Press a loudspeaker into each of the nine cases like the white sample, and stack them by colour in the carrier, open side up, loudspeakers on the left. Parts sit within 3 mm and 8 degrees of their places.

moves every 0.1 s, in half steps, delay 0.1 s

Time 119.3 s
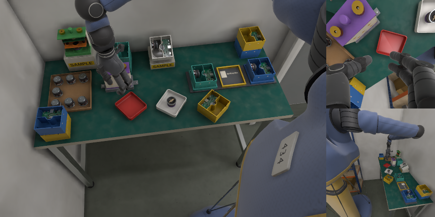C559 R444706403500600500587499450040t500468676i515531678m485530678e533589455

R407516503501410502500
R407518503501410502500e423504468
R408520505501412502500e422498465
R411524504501412502500
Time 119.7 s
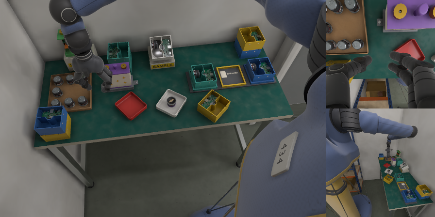C559 R424710404501600500599499514040t500468676i515531678m485530678e516590448

R419532504501420502500
R432540502501434502500
R454546502501454502500
R475546500501472502500
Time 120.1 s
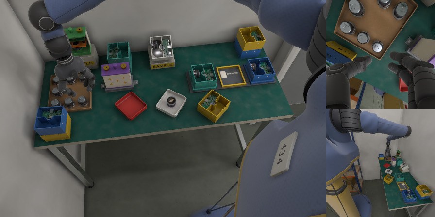C559 R407717405500600499576500565040t500468676i515531678m485530678e501591440

R492538498501488502500
R499522498
R502510499
R502502499500500500500
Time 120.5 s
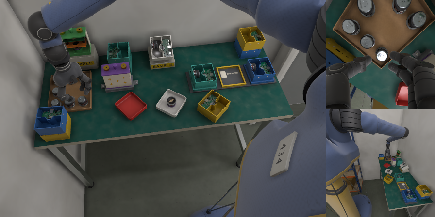C559 R403726405500600500567500575040t500468676i515531678m485530678e497595437

hold
hold
R503498497
R503506497
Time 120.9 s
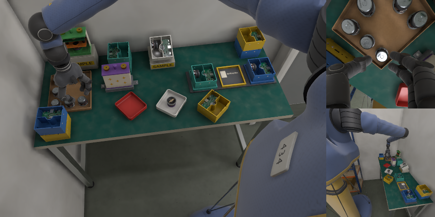C559 R403726405500600500567500575040t500468676i515531678m485530678e497595437

R503514497
R503526497502500500500
R503532497
R501528496
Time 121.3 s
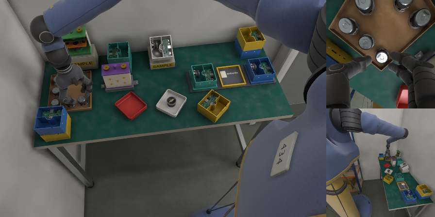C559 R403730405500600500567500575040t500468676i515531678m485530678e497597436

R501518496
hold
R502500499
hold
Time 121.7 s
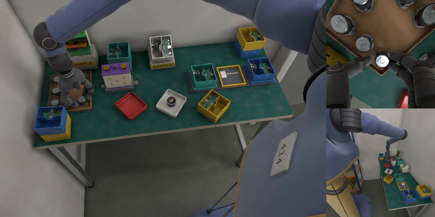C559 R403735405500600500567500575040t500468676i515531678m485530678e496599435

hold
Rt500503500i500496500m500497500
Rt500510500i500490500m500491500
Rt500502500i500498500m500498500
Rt500506499i500496499m500495499
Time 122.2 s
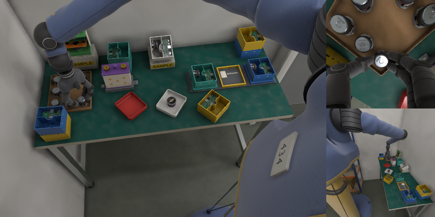C559 R403735405500600500567500575031t500473676i515526678m485526678e496600435

Rt500508497i500494498m500494498
hold
R501494496t500509497i500493498m500492498
R503486497t500508498
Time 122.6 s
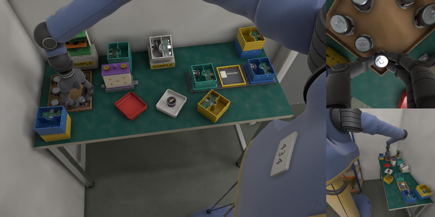C559 R403735405500600500567500575029t500474676i515525678m485525678e496600435

R503476497500504500500
R505466495500516500500
R509460490500532500500
R514462483500554500500
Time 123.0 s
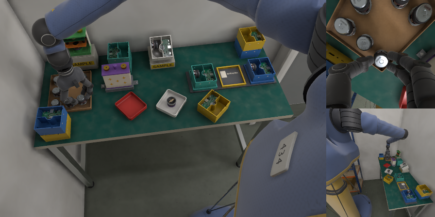C559 R404730404500600500572500569029t500474676i515525678m485525678e497598436

R519468480500572500500e513506507
R522476476500582500500e517508508
R522482476500588500500e515514506
R522488474500590500500e514520503
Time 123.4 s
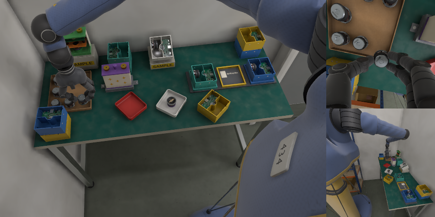C559 R407724400500600500597500523029t500474676i515525678m485525678e501598438

R522490474500590500500e518520504
R522492474498592500500
R522494476500592500500
R522498474500592500500
